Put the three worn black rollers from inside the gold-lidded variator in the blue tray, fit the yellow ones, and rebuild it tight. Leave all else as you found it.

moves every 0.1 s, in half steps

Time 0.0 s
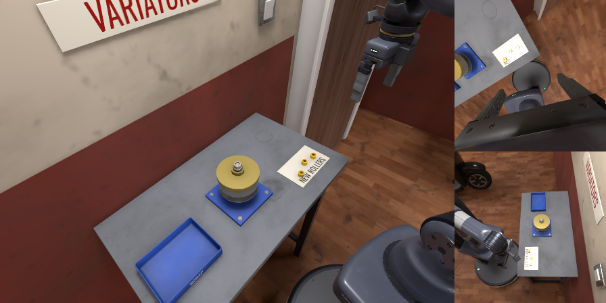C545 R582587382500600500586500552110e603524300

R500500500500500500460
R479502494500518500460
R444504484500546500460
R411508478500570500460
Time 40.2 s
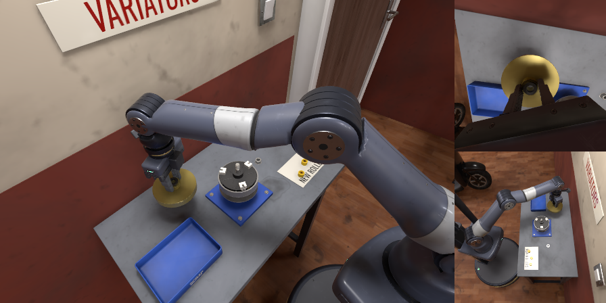C545 R453634351500600500533500595033e532563324

R485550496
R490552499
R496552501
R500550500
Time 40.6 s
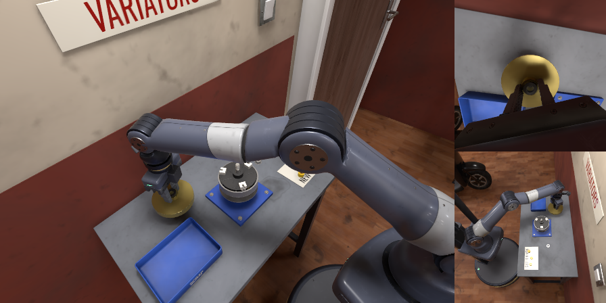C545 R450646350500600500532500595033e529569324

R502544499
R503532498
R503522498
R503510501
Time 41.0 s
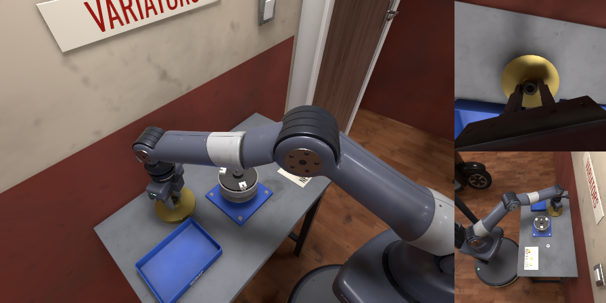C545 R450654350500600500532500595033e527571324

R503502501
hold
hold
R502500499500500500517
hold
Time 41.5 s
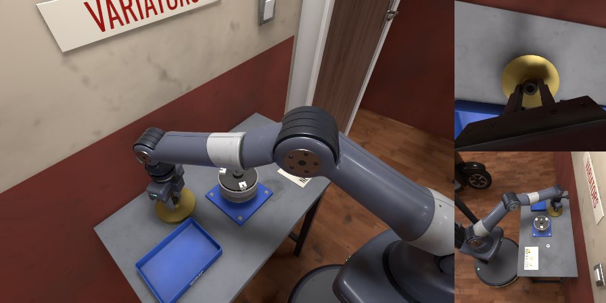C545 R450654350500600500532500595035e527572325

R502498499
hold
hold
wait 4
R504498499
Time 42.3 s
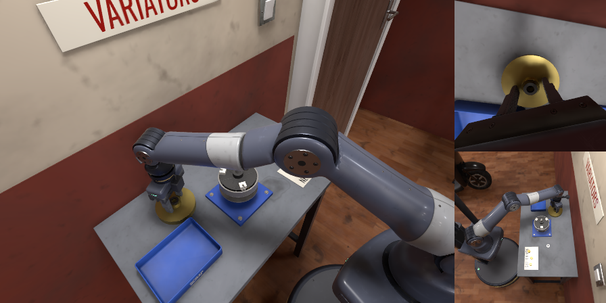C545 R450654350500600500532500595050e527572325

hold
hold
hold
R502476499500500500489
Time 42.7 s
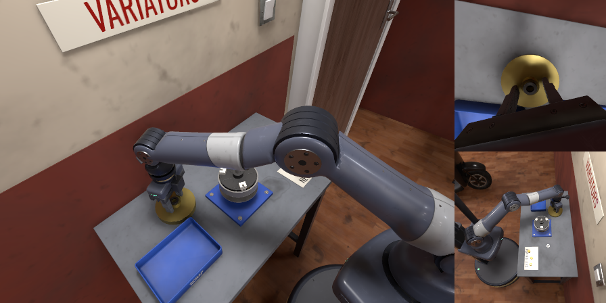C545 R450654350500600500532500595049e527571325

R506450498
R528424503
R555408507
R580404512
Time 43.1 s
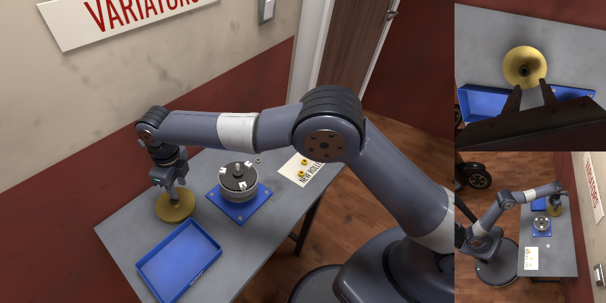C545 R457637351500600500532500595039e534562324

R595414516
R605422517
R610428518
R615438517
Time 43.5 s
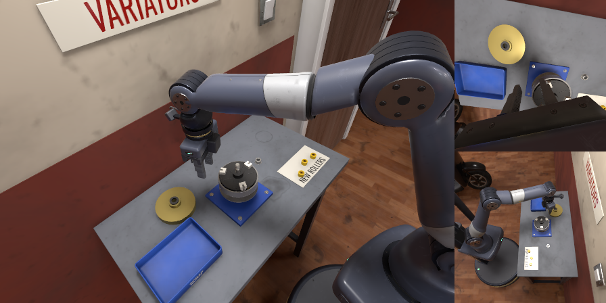C545 R479621355500600500532500595039e552543322

R615452517
R597480515
R567508511
R538514506
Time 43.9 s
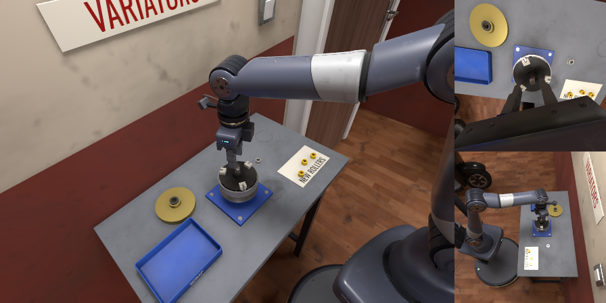C545 R496618358500600500532500595039e568534319

hold
hold
hold
hold
R503532501500504500500
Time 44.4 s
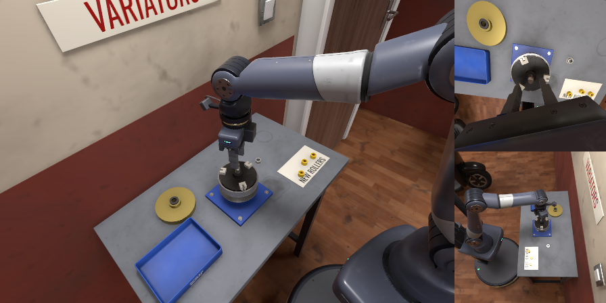C545 R498619358500600500533500594039e568533319

R501564502500508500500
R501566502500508500500
R503552501
R503528501501502502500
